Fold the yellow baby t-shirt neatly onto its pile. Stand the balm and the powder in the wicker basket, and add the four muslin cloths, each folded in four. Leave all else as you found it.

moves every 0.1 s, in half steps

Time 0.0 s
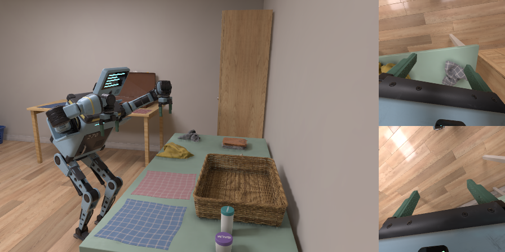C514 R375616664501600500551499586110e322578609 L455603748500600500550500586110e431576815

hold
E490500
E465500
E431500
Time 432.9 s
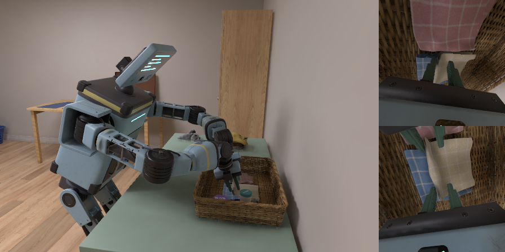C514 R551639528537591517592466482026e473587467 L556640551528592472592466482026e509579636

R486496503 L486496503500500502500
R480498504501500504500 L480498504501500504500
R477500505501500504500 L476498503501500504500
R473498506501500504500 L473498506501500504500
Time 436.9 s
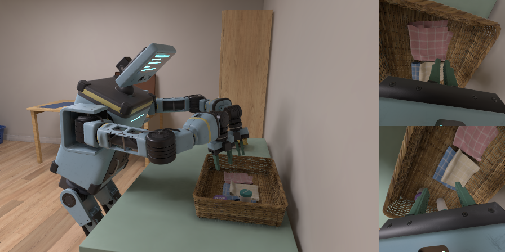C514 R538612528518598508580481557060e476569468 L566616574524596487595474483009e509564644

R515516515489468496500 L527518511505500495503
R517518515489470498500 L525520511504498497503
R517522513490472500504 L525524511502498498495
R515524515490472502500 L525526511502500498500
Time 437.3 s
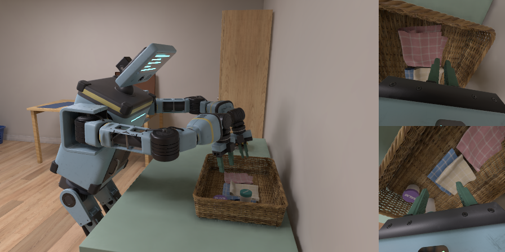C514 R542616531518598504564485575064e479569473 L572620576526596490594472482007e510566642

R513530516490474502500 L523530512504500497494
R515534515492474500500 L520534510
R515536515492474500504 L519538510
R515538513490474500500 L520538510502500498500
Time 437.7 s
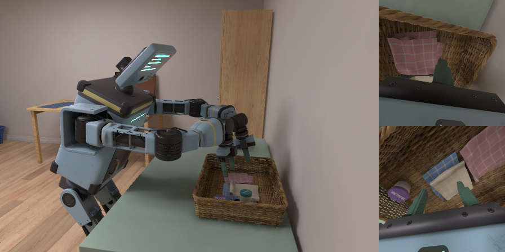C514 R545623534517599501548491587068e481571479 L576627578527596492594472482000e510570640

R515542515490472500500 L518542508504500497500e501512487
R515544515492472500500 L516544509
R515542513492476500500 L516540507502500498500
R510524508494484501500 L509526506
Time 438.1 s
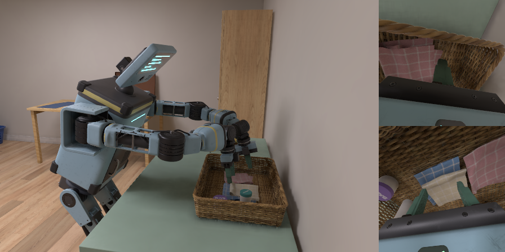C514 R548632537517598497530498595068e482575486 L580636580529596493594471481000e510574637

R503510504498494500503 L503510504502500500500
hold
L500498498
hold
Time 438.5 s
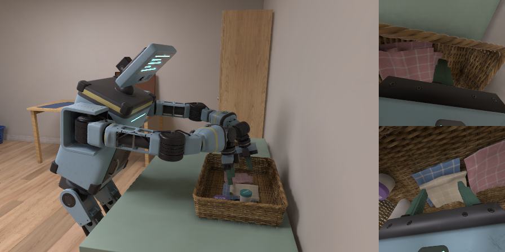C514 R549633538517598497528499596071e483575487 L580637581529596494594471481000e510574637

hold
hold
R502510500 L502510498
R502522500 L504518497
R502528502 L504524497
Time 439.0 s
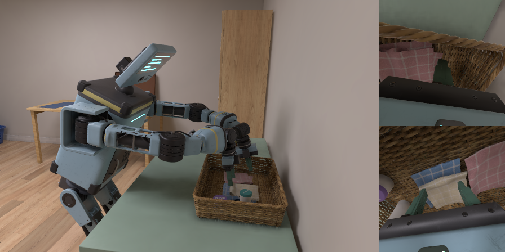C514 R549635538517598497528498596071e483576487 L581639580529596494594471481000e510575636

R504524501 L504520499500498500500
R502522500 L502518500
R500520500 L502514500
R500518500 L502512500
